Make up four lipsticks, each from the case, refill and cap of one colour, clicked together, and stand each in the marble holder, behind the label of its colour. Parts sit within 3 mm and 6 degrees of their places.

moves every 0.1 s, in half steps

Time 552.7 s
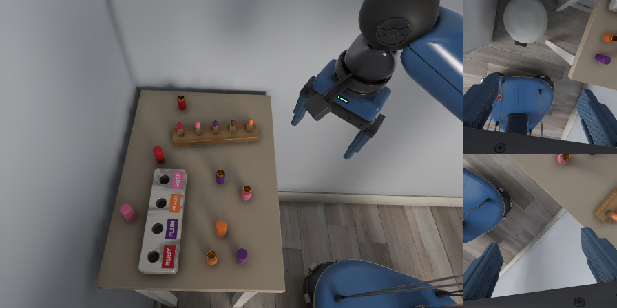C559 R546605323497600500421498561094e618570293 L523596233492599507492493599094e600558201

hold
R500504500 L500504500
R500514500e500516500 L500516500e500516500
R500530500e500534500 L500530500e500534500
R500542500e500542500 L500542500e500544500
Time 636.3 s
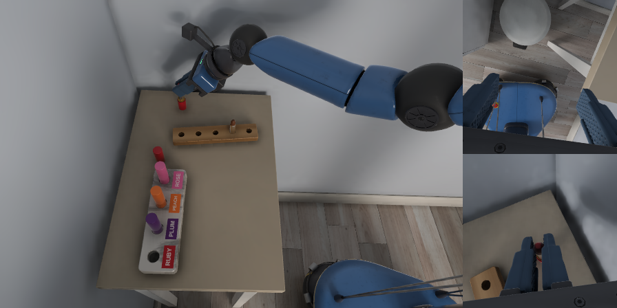C559 R474637377433572515523500597012e578578323 L523624233492599507492493599094e600585201

R500520500
R500520500501500498500
R501520498501500496500
R503522499499500494500
R504526498
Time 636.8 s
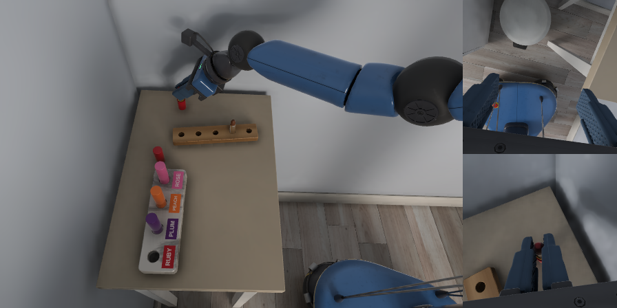C559 R473640377433572516523499597012e576576324 L524624233492599507492492599094e600585201

R503528499497500493500
hold
hold
R504514498499500497500
R503500499500500500500
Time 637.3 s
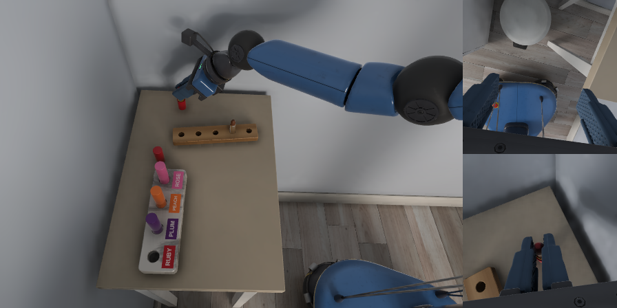C559 R474640377433572516523500597012e576577324 L523624233492599507492492599094e600585201

R501486498
R501476498500500500500
R501476498
R503484499
R500492500
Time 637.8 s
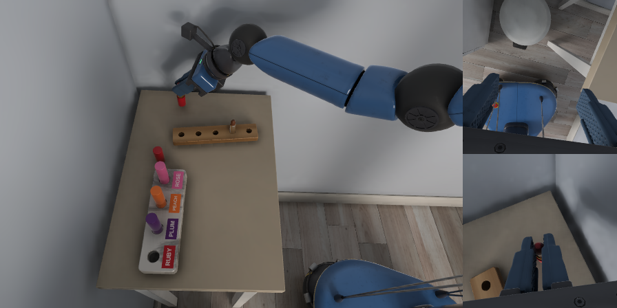C559 R474636377433572516523500597012e578578323 L523624233492599507492493599094e600585201

hold
hold
hold
hold
R503508499
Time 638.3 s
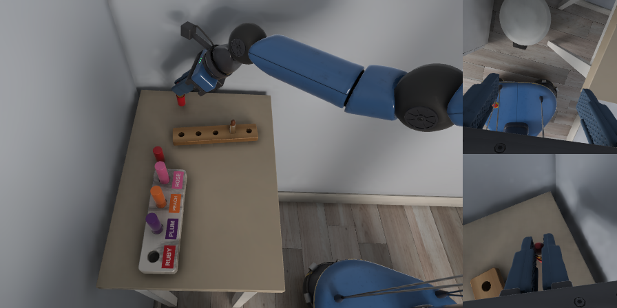C559 R473636377433572516523500597012e578578323 L523624233492599507492493599094e600585201

R503520499
R500520500
R500512500
R500506500
hold
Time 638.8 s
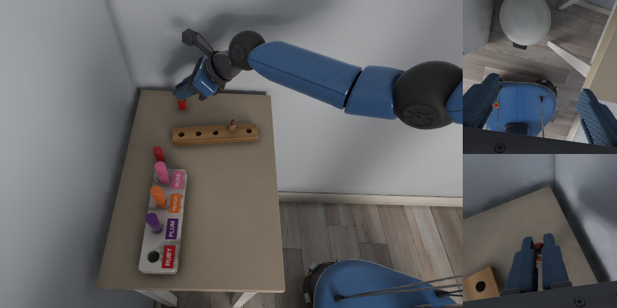C559 R474640377433572516523500597012e577578324 L523624233492599507492493599094e600585201

hold
hold
hold
hold
R500502500
hold
hold
R500502500500500500522
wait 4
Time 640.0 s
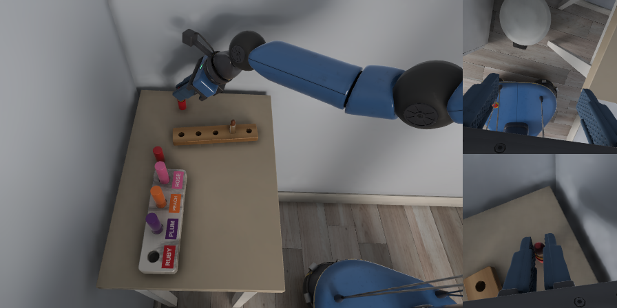C559 R474640377433572516523500597022e577577324 L523624233492599507492493599094e600585201

hold
hold
hold
R500492500
R500478500
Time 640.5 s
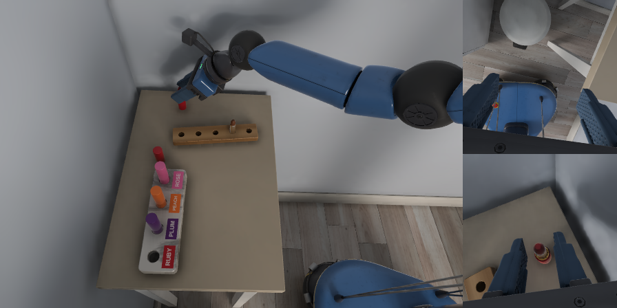C559 R474639377433572516523500597034e577578324 L523624233492599507492493599094e600585201

R498460492500498500500
R495438478500492500500
R490438450500488500500
R485460418500486500500
R479484397500484500500
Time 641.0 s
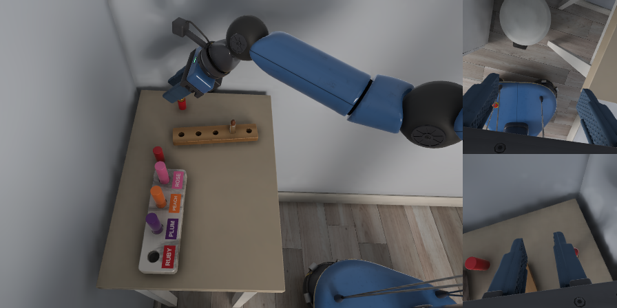C559 R471627363432572510514500599034e580582318 L523624233492599507492493599094e600585201

R477502394500484500500
R478516399498484499500
R481526409498486499500
R485530425500488500500
R489530447499492502500
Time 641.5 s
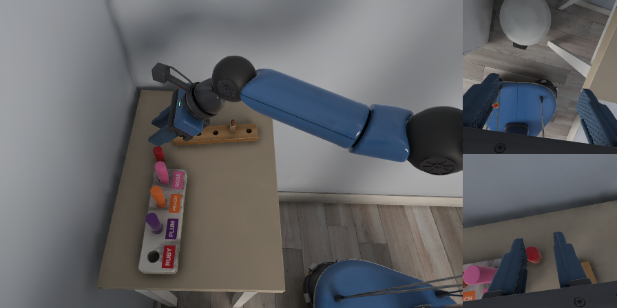C559 R466632339431573501501500600034e580585309 L523624233492599507492493599094e600585201

R495522468499494502500
R498512484
R499504494
hold
hold
R502500501
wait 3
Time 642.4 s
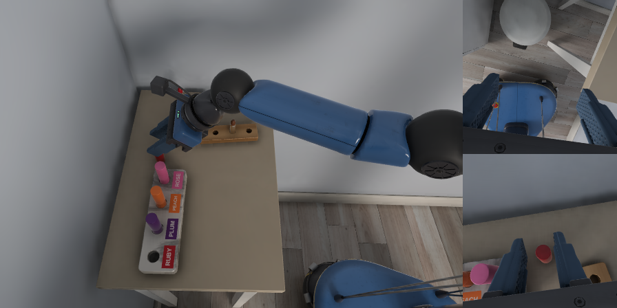C559 R465635336431573499499500600034e580585308 L523624233492599507492493599094e600585201

R500512500
R500524500
R500534500
R500540500
R502536501
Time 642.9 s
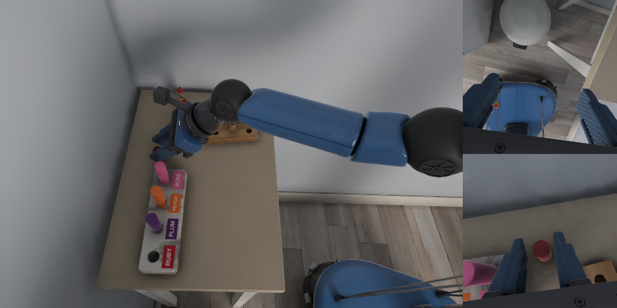C559 R465643336431573499499500600034e579584308 L523624233492599507492493599094e600585201

R502528501
R501518498
R501508498
hold
R500500500
hold
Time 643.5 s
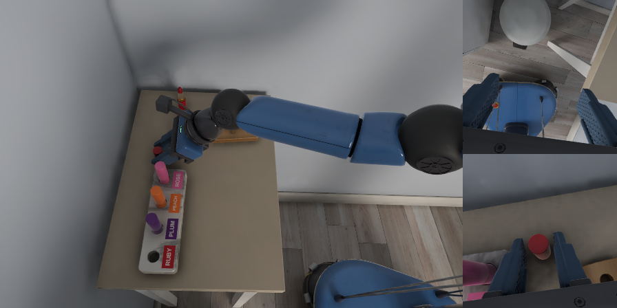C559 R465647336431573499499500600034e578583308 L523624233492599507492493599094e600585201

hold
R500500500500500500466
hold
hold
hold
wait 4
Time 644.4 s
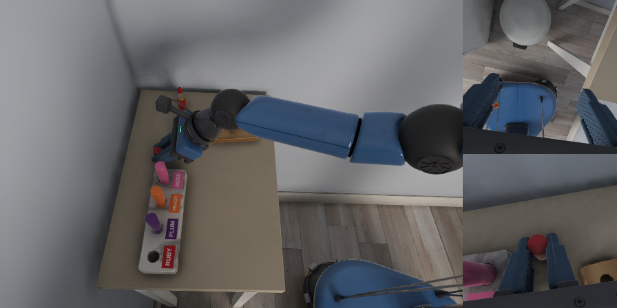C559 R465647336431573499499500600020e577583308 L523624233492599507492493599094e600585201

R502486501
R502472501
R503450509500504500500
R505430522500510500500
R511428548500512500500
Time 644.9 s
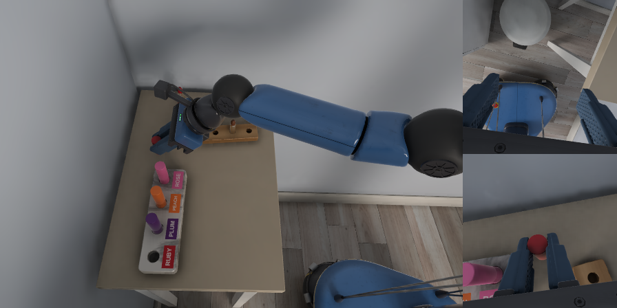C559 R466637338431572502502500600020e580585308 L523624233492599507492493599094e600585201

R517442571500514500500
R520460583500514500500
R519476584500512500500
R516486573500510500500
R515488558500508500500
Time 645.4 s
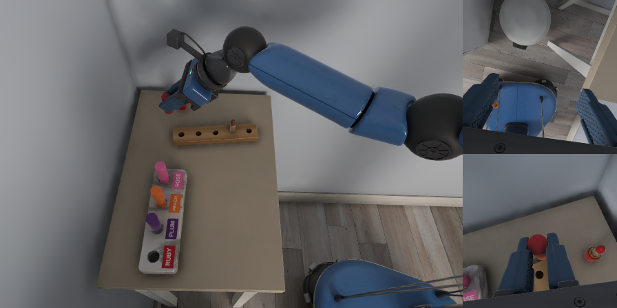C559 R471627359432573509514500599020e581583315 L523624233492599507492493599094e600585201

R511490538500506500500
R505492525500504500500
R503496514
R501498506501502498500
hold
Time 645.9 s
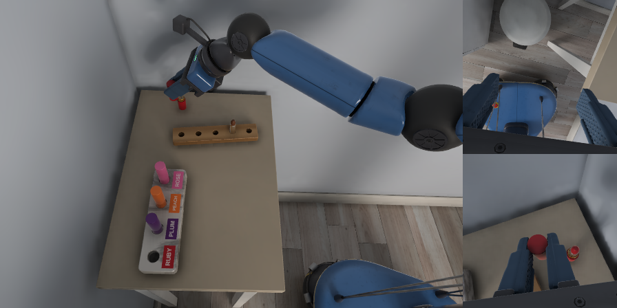C559 R472625366433573512518500598020e580582317 L523624233492599507492493599094e600585201

R501500498500500500500
hold
hold
hold
R502500511
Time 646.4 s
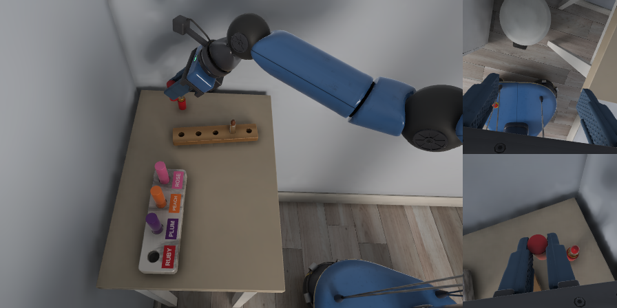C559 R472625366433573512517500598020e580582317 L523624233492599507492493599094e600585201

R505500525
R506502538
R506504545
R506506538
R507510526
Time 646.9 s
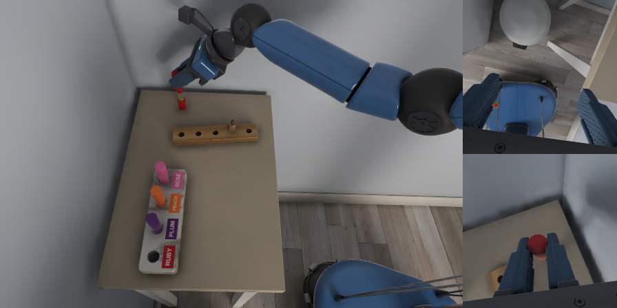C559 R474627375433573512517500598020e579580322 L523624233492599507492493599094e600585201

R504512515
R501514506
R500526500
R500536500
R502534501
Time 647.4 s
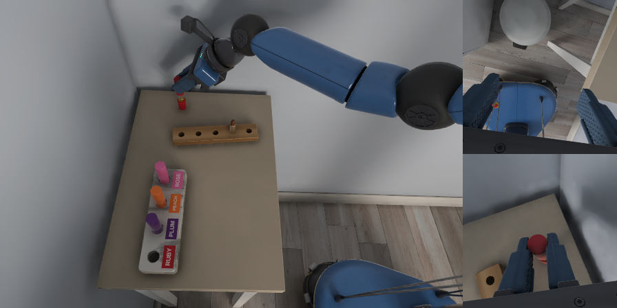C559 R474634377433573512517500598020e578578324 L523624233492599507492493599094e600585201

R502528501
R500520500
R500512500
R501504498
hold
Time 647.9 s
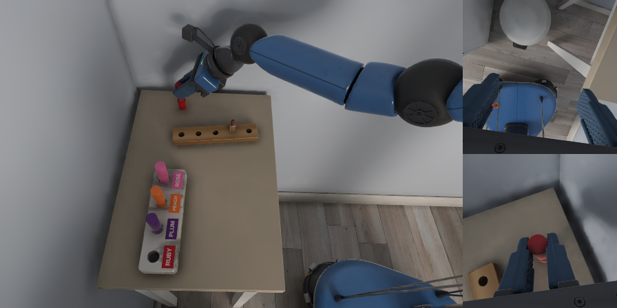C559 R474638377433573512518500598020e577577324 L523624233492599507492493599094e600585201

hold
R500500500
hold
R500500500
R500506500
R502514501
R503518499499500497500
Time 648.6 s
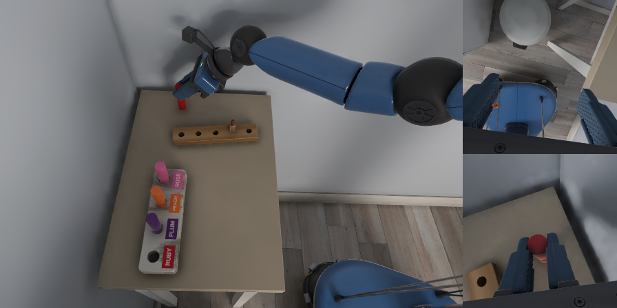C559 R474639377432573512518500598020e577577325 L523624233492599507492493599094e600585201

R504524498
R503530499499500494500
R503534499498500492500
R504536498
hold
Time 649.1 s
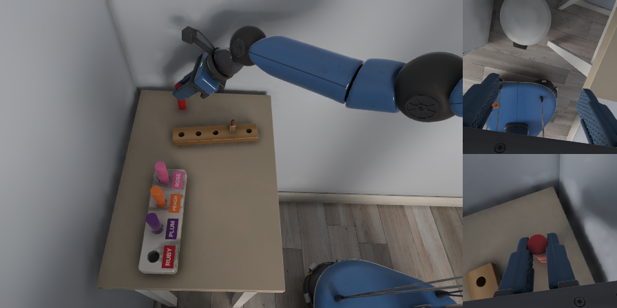C559 R474639377433573513518499598020e575576325 L524624232491599507492492599094e600585201

hold
R503538499
R503542499498500492500
hold
hold
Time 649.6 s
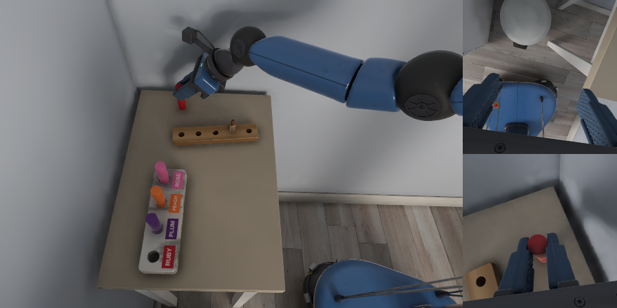C559 R474639377433573512518499598020e575575326 L524623232491599507492492599094e600585201

hold
R503522499498500496500
R503498499500500500500
R501462498500500500500
R500428493500498500500
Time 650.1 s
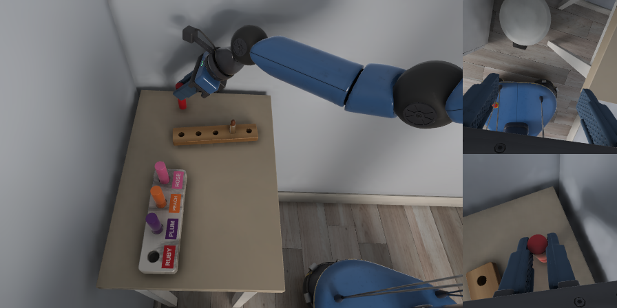C559 R474637377432573512518500598020e578579324 L523624234492599507492493599094e600585201

R509426461500492500500
R518450426500486500500
R518476404499484502500
R516494396499482502500
R517502394500482500500
